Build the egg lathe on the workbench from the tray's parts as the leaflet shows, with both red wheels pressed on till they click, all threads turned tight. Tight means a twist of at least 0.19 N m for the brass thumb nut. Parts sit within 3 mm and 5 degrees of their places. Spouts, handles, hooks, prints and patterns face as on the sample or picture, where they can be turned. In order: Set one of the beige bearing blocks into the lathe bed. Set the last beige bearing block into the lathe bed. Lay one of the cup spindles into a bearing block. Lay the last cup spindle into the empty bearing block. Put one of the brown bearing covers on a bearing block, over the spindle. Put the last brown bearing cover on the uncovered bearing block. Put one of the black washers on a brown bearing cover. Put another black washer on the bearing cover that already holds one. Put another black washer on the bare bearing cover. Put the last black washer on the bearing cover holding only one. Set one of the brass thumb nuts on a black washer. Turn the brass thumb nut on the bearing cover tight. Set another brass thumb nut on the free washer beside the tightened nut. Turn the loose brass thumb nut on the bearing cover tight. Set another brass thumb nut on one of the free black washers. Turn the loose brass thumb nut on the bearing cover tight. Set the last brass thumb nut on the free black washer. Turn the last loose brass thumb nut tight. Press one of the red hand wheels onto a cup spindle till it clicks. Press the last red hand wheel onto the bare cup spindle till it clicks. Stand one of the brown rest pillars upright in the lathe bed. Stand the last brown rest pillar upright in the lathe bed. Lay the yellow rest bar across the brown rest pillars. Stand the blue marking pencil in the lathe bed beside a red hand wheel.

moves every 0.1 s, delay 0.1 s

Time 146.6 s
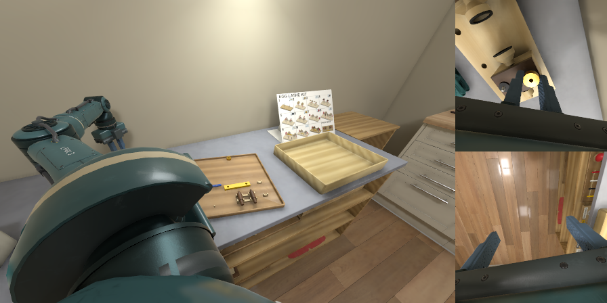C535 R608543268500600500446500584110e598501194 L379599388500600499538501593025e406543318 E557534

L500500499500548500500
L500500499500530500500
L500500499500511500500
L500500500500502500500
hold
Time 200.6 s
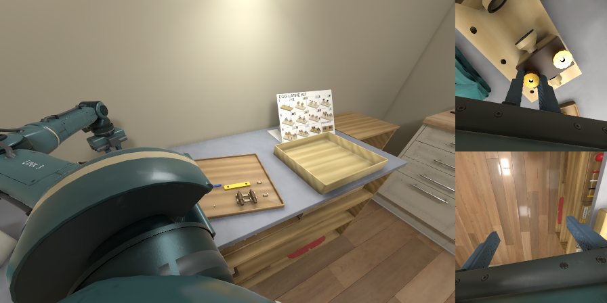C535 R608543268500600500446500584110e598500194 L384600375500600499547501588023e399542302 E557534

hold
L500500500500500500500
L500500500500503500500
L500500500500507500500
L500500500500511500500
L500500500500511500500
L500500500500508500500
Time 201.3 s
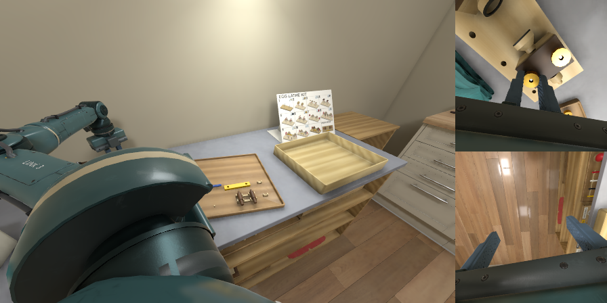C535 R608543268500600500446500584110e598500194 L384600375500600499555501584023e399542302 E557534

hold
hold
L500500500500501500513
hold
hold
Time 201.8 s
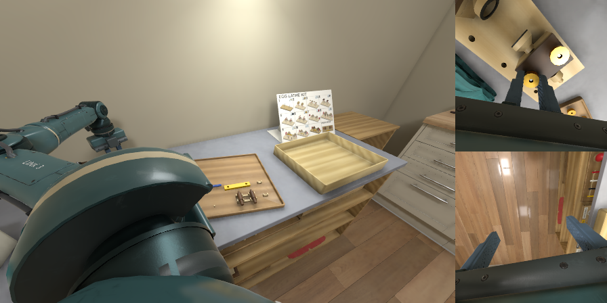C535 R608543268500600500446500584110e598500194 L384600375500600499558501581027e399542302 E557534

hold
hold
hold
L501488500
L503477501500499500500
L515476505500491500500
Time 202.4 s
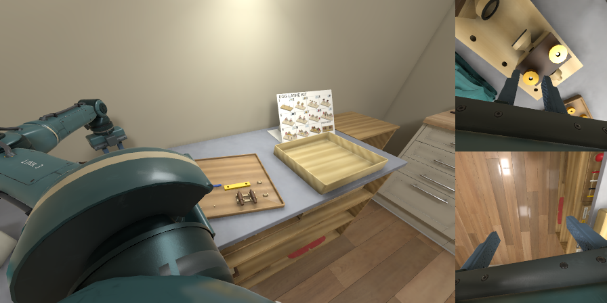C535 R608543268500600500446500584110e598500194 L384596375500600499558501581036e399542302 E557534

L529483509500481500500
L534491511500472500500
L532497511500467500504
L530501510500464500500
L530503510500463499500
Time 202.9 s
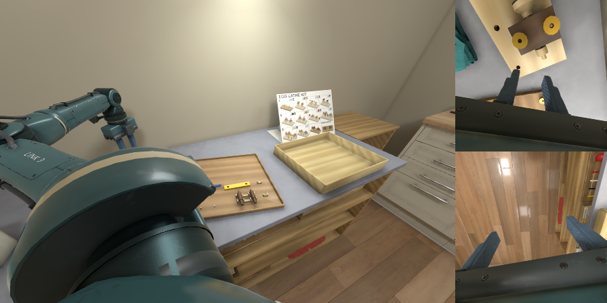C534 R608543268500600500446500584110e598500194 L399590380499600499518501598040e400538305 E557534

L531504510500463499500
L530504510500463500500
L530504510500464500500
L530504510500464500500
L530505510500463499500e507502514
